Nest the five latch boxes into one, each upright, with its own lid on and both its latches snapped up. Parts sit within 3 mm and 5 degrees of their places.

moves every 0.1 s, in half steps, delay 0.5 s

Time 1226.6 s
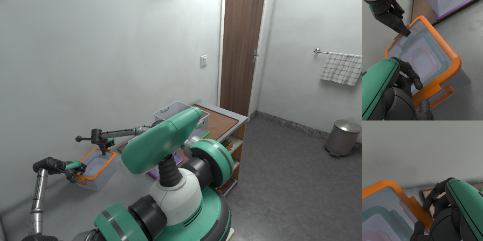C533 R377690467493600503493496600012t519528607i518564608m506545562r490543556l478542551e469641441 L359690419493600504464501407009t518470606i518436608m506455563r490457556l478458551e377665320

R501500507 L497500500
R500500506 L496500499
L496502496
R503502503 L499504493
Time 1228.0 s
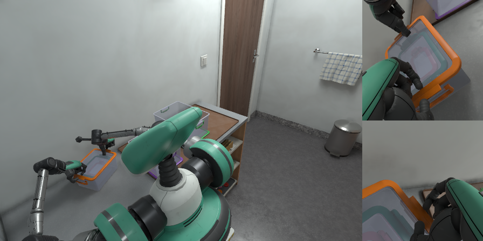C533 R377691468493600504493496600012t518528607i518564608m506545562r490543556l478542551e469641441 L359690419493600504464501407009t518469606i518436608m506455563r490457556l478458551e377665320

Rt500498500i500503500 Lt500503500i500498500
Rt499497500i499503500 Lt500503500i500498499
Rt498494500i499506499m500500502r500499501l500499501 Lt499506501i499495499m500500502r500501501l500501501
Rt498495499i499506499m500499506r500500503l500498504 Lt499507501i499494500m500501506r500500503l500500503
Rt499498499m500498507r500499504l500499503 Lt499505500i499496500m500502507r500501505l500501504
Ri500502500m500499508r500499503l501499506 Lm500501508r500503505l501502506
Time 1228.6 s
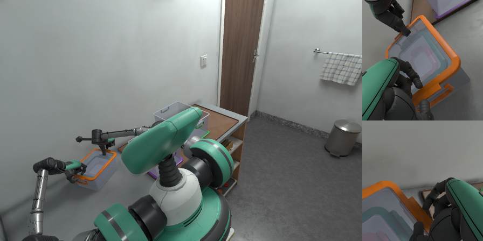C533 R378691469494600504493496600014t519526607i518566608m506545562r490543556l478542551e469641441 L358690419493600504464501407012t518471606i518433608m506455563r490457556l478458551e377665320

Rm500500506r500498506l501499504 Lm500500506r500502505
R501492499l501499504 L501494501r500501504l500501502
R501484499m500500502r500499505l500500502 L500488500l500500502
R500472500m500500501r500500502 L500482500m500500501r500500502
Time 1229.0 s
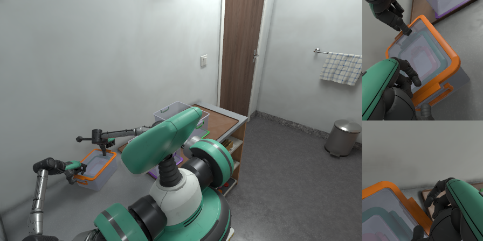C533 R378691469494600504493496600022t517520607i517572607m506544567r490543559l478540554e469641441 L358690419493600503464501407021t517478607i517428608m506456568r490457559l478458554e377665320

R500464500l500500501 L501476499r500500502
R500458497r500500501e499474496 L503474500
R501456499 L500474500l501501501
R500464500 L500480500
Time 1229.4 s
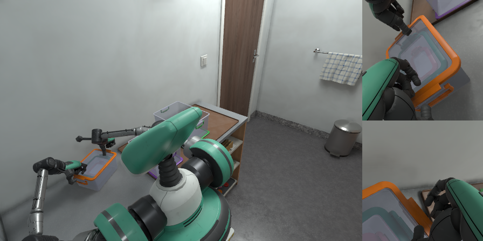C533 R378690469494600504493496600022t517521606i517572607m506543573r490541565l479539559e469641441 L358689419493600503464501407021t517478607i517428608m506456573r490459564l478460558e377665320

R500476500 L500484500
R499488499
R500494500
hold
